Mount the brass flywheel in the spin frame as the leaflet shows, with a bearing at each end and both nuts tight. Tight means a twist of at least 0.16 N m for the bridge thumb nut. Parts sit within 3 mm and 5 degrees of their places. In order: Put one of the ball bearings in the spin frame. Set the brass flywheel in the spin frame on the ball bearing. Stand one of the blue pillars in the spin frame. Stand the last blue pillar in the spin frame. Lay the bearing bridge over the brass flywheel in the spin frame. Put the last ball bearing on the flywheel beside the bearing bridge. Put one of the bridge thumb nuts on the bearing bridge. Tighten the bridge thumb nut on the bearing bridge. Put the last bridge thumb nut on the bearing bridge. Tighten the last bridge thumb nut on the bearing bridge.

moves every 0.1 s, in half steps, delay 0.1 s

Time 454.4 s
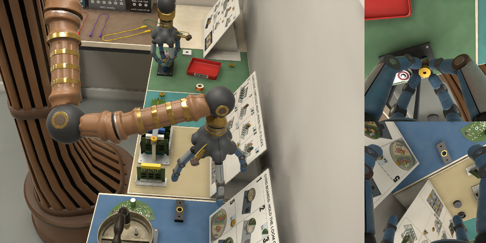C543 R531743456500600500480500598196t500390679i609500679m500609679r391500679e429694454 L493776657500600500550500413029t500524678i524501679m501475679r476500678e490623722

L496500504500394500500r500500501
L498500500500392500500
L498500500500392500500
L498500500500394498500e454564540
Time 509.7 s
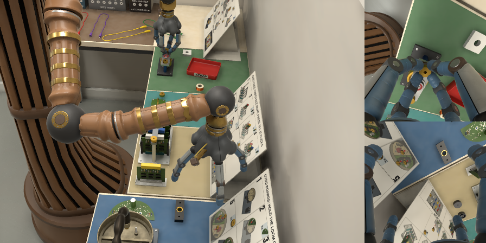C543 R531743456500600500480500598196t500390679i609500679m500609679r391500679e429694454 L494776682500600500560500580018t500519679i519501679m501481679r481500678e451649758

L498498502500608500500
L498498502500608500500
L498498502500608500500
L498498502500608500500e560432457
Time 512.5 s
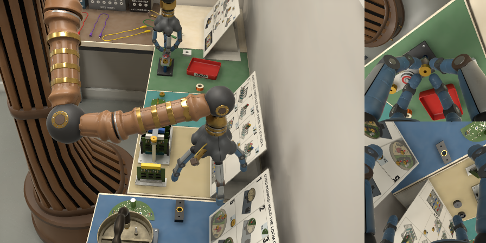C543 R531743456500600500480500598196t500390679i609500679m500609679r391500679e429694454 L494776682500600499476501597030t500525679i524500678m500475679r476500679e435668760

L498500500502394500500
L498500500500394500500
L498500500500392500500
L498500502502392500500
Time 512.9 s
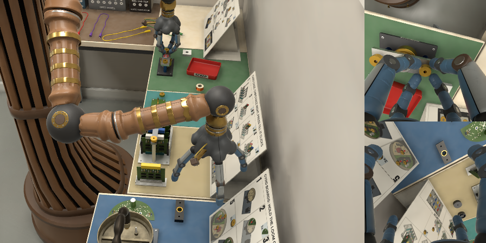C543 R531743456500600500480500598196t500390679i609500679m500609679r391500679e429694454 L494776682499600499408500539030t500525679i524500678m500475679r476500679e420690754

L498500502502392500500e456574456
L498500500502392498500
L498500500502392498500
L498500500502392500500
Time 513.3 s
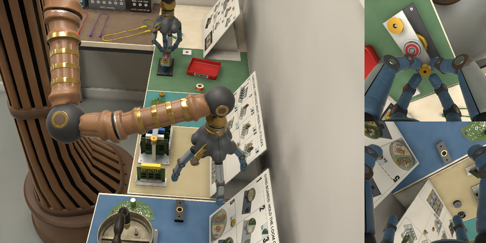C543 R531743456500600500480500598196t500390679i609500679m500609679r391500679e429694454 L494776682500600499409500458030t500525679i524500678m500475679r476500679e409707742

L498500502500392500500e464572427
L498500502500394500500
L498500502502394500500
L498500500502392500500
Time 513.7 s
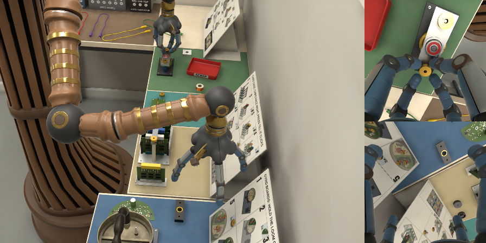C543 R531743456500600500480500598196t500390679i609500679m500609679r391500679e429694454 L494776682500600499470499405030t500525679i524500678m500475679r476500679e400722724

L498500500502392500500t500495500i496500500m500506500r505500500e479556402
L498500500502392500500
L498500500502414500500t500495500i496500500
L498500500502458500500t500497500i495500500m500506499r505500500
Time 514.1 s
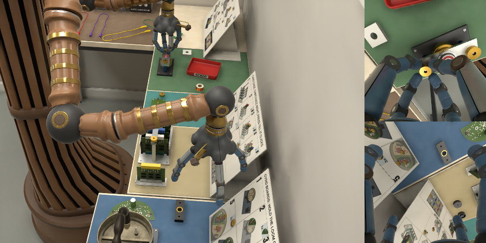C543 R531743456500600500480500598196t500390679i609500679m500609679r391500679e429694454 L494776682500600498549499413022t500521679i521500679m500479680r479500679e395733703

L498500502502490500500t500500499i495500500m499502499r500500499
L498500502502500500500t500497498i496499498m499506497r505500498
Lt500493496i492499495m499510494r509500495
L498500500500522500500t500492496i491499494m499512494r512500494
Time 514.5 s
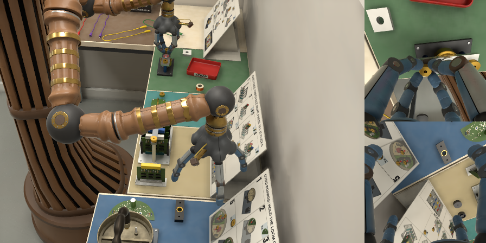C543 R531743456500600500480500598196t500390679i609500679m500609679r391500679e429694454 L494776682500600500558500419021t500520679i520501679m500480680r479500679e396734702

L498500500500564500500t500494497i493499496m499510495r509500495
L498500502500598500500t500494497r510499495e519454598
L498498502500608498500t500493497i491501495m501512494r510498495
L498498502498608500500i490502494m502513493r511497494
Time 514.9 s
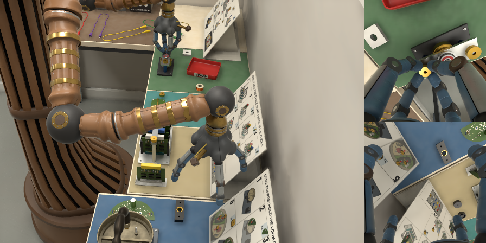C543 R531743456500600500480500598196t500390679i609500679m500609679r391500679e429694454 L494776682500600500519501402019t500519678i519499678m499481679r481502678e398728714

L498498502498608500500t500492496i490503494r512497494e534434595
L498498502498608500500
L498498502498608500500
L498498502496608500500
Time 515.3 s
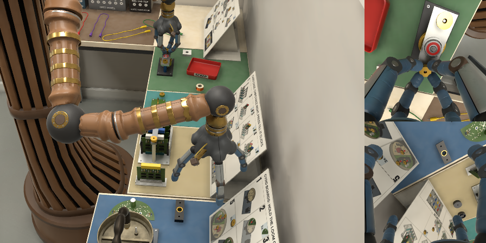C543 R531743456500600500480500598196t500390679i609500679m500609679r391500679e429694454 L494776682500600501432501426018t500519678i519500678m500481679r481501678e407710739

L498498502496610500500e548418567
L498498502498610500500
L498498502498608500500
L498498502498606500500
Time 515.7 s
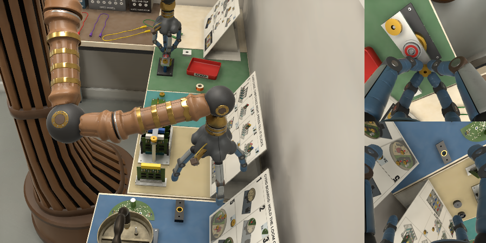C543 R531743456500600500480500598196t500390679i609500679m500609679r391500679e429694454 L494776682500600500400500501018t500519678i519500678m500481679r481501678e418693752

L498498502498608500500
L498498502500608500500m502512494r511496494
L498498502500608500500e562418522
L498498502498608502500
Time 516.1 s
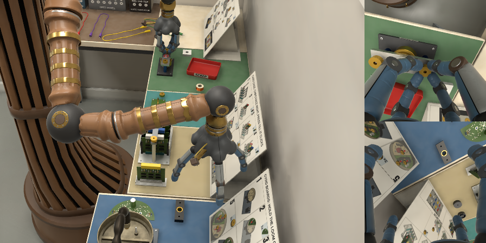C543 R531743456500600500480500598196t500390679i609500679m500609679r391500679e429694454 L494776682500600500426500567018t500519678i520500678m500481679r481501678e427680757

L498498502498608502500
L498498502500608500500
L496498502500608500500
L496496502498608500500i489502495r510499495e559426491
